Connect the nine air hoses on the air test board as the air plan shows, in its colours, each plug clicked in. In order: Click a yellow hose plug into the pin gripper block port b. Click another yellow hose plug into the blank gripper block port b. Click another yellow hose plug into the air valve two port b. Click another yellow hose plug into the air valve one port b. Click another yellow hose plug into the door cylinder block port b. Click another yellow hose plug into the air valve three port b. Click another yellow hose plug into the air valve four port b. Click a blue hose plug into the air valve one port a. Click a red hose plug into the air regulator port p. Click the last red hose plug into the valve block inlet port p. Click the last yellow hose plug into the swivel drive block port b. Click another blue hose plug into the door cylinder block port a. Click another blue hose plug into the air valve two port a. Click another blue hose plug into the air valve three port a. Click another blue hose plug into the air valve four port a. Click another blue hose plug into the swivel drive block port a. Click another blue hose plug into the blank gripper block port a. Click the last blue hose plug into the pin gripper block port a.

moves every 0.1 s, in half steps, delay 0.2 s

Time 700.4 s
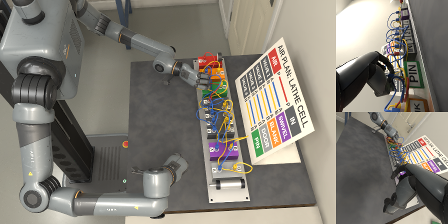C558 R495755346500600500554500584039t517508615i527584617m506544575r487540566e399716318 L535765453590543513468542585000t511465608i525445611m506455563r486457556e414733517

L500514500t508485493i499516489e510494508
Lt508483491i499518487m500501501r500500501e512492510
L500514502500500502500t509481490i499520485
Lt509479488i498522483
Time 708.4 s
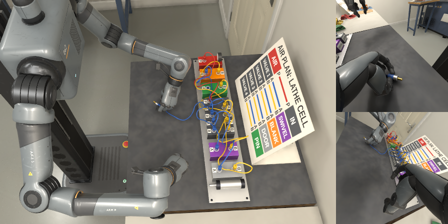C558 R495755346500600500554500584039t517508615i527584617m506544575r487540566e399716318 L479783435454588508498490599000t509464608i524447612m506455564r486458557e429735498

L500504500
L500508500
L500510500
L500508500
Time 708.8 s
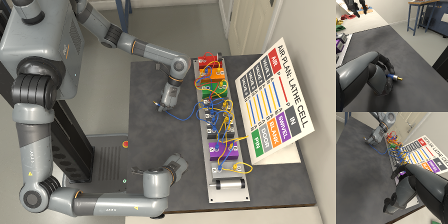C558 R495755346500600500554500584039t517508615i527584617m506544575r487540566e399716318 L479784435454588508497490599000t509464608i524447612m506455564r486458557e429735498

L500498500t508484492i499516488
hold
hold
hold
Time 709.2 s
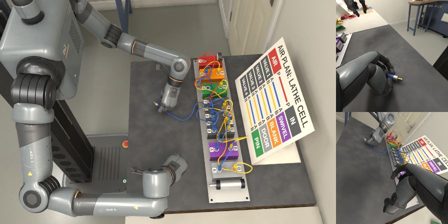C558 R495755346500600500554500584039t517508615i527584617m506544575r487540566e399716318 L479784435454588508497490599000t509464608i524448611m506455564r486458557e429735498

hold
hold
Lt508487494i499513490
hold
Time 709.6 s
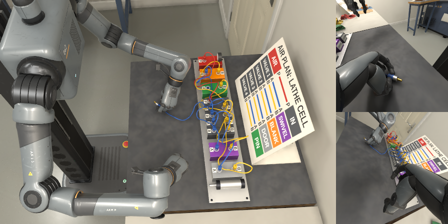C558 R495755346500600500554500584039t517508615i527584617m506544575r487540566e399716318 L479784435454588508497490599000t508464608i524448611m506455564r486458557e429735498

hold
hold
hold
L500502500t505491497i499509494
Lt501498500i500502499
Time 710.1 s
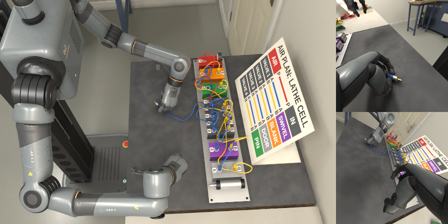C558 R495755346500600500554500584039t517508615i527584617m506544575r487540566e399716318 L479784435454588508497490599000t508464607i524448611m506455564r486458557e429735498

Lt500501500i500499500
Lt500502500i500498500
Lt501502500i500498500
L500502502t501503500i500498500
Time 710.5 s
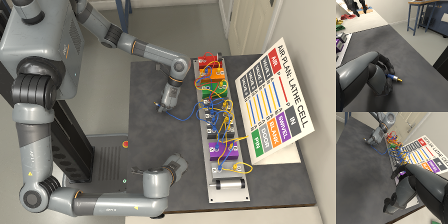C558 R495755346500600500554500584039t517508615i527584617m506544575r487540566e399716318 L479784435454588508497490599000t507465608i524446611m506455564r486458557e429735498

L500500502t503507501i501491499m500501503r500501502
L500498500t505512500i502485498m500500506r500501505
L500496500t507511501i501487498m500500506r500502506
L500496500t506504499i501494499m500500506r500502506
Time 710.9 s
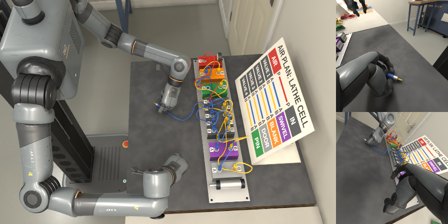C558 R495755346500600500554500584039t517508615i527584617m506544575r487540566e399716318 L479784435454588508497490599009t510472608i525438610m506456566r487458559e429735498

Lt504498500m500500505r500501505
Lt502497499i500501500m500501504
Li500501500m500500503
Lr500500501
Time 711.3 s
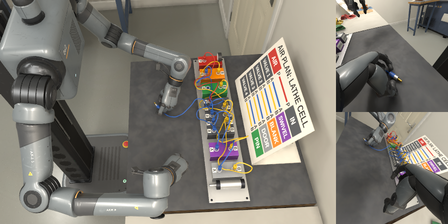C558 R495755346500600500554500584039t517508615i527584617m506544575r487540566e399716318 L479784435454588508497490599015t516475608i526432609m506456574r487460566e429735498

L500498500500502500500
L500494500500506500500
L500492498500512500500
L500492498500522500500
L500494498500528500500
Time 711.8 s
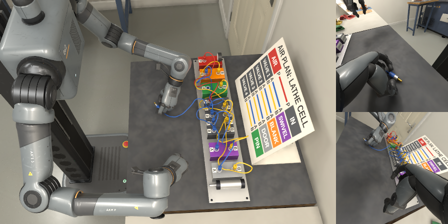C558 R495755346500600500554500584039t517508615i527584617m506544575r487540566e399716318 L479783435454588509501490600014t517475607i526433609m506456575r487460566e430734498

L500496498500532500500
L500496498500534500500e544476494
L500494496500536500500
L500496498500536500500e542476493
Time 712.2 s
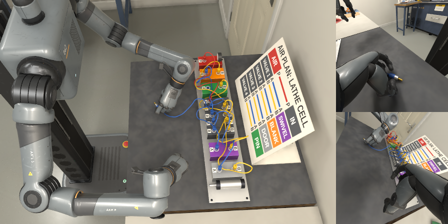C558 R495755346500600500554500584039t517508615i527584617m506544575r487540566e399716318 L479782435457588519522490597014t517475607i526433609m506456575r487460566e438730496

L498496498500536502500
L500496498500534502500e536476487
L500496496500534500500
L500496498500534500500e534472487
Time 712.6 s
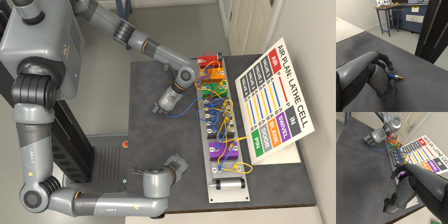C558 R495755346500600500554500584039t517508615i527584617m506544575r487540566e399716318 L479781435464588530548490587014t517475607i526433609m506456575r487460566e446725493

L500496496500534500500
L502496498500534500500e533470483
L500498496500530500500e529470485
L502500498500524500500
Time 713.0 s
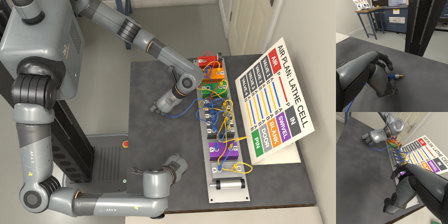C558 R495755346500600500554500584039t517508615i527584617m506544575r487540566e399716318 L479780434473588538569490572014t517475607i526433609m506456575r487460566e453719490

L500500498500518500500e518482489
L500500500500512500500
L500500502500506500500
hold
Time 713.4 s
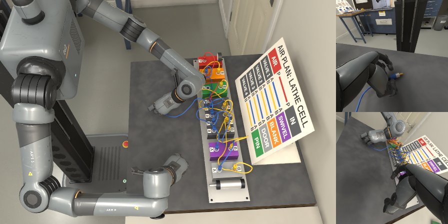C558 R495755346500600500554500584039t517508615i527584617m506544575r487540566e399716318 L480780434480588543580490559014t517475607i526433609m506456575r487460566e457715487

hold
hold
L498504498
L496508498e504494500
L494508498e506492502
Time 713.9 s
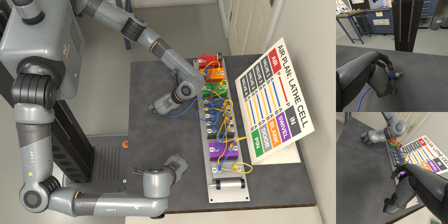C558 R495755346500600500554500584039t517508615i527584617m506544575r487540566e399716318 L480780434480588543581490558014t517475607i526433609m506456575r487460566e457715487

L496506498e506494502
L498508498e504496500
L498510500e504496498
L498510500e504496498
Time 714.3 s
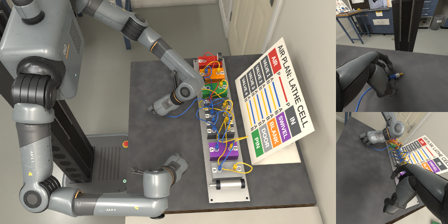C558 R495755346500600500554500584039t517508615i527584617m506544575r487540566e399716318 L479782434480588543581490558014t517475607i526433609m506456575r487460566e458714487

L500510500e504496498
L500510500
L500508500500502500500
L500510500
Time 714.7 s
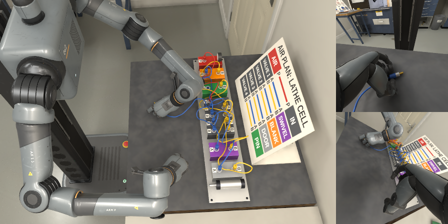C558 R495755346500600500554500584039t517508615i527584617m506544575r487540566e399716318 L479785434480588543581490558014t517475607i526433609m506456575r487460566e459713487

L500510500
L500510500
L500500500
Lt500499501r500499501
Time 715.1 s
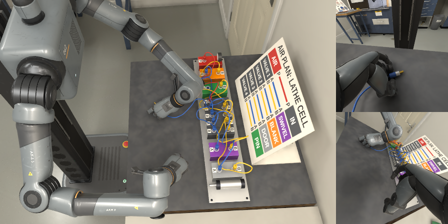C558 R495755346500600500554500584039t517508615i527584617m506544575r487540566e399716318 L479786433480588543581490557014t517475607i526433609m506456575r487460566e459713485

hold
hold
hold
hold
